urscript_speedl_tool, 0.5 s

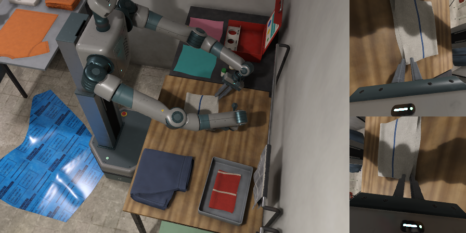R 187 1608 968, -44 84 31, 84 51 -19, 18. L 233 1607 1189, -54 84 -10, -83 -52 19, 18. Base. Camera 2436, -2 84 54, 100 2 0

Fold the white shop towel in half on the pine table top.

speedl(in_tool([0.005, 0.004, -0.028, -0.09, -0.01, -0.01]), a=5) # right
rq_move(220) # right
speedl(in_tool([0.006, -0.003, -0.028, 0.11, -0.01, 0.02]), a=5) # left
rq_move(220) # left
set_base([0.000, 0.000, 0.000])
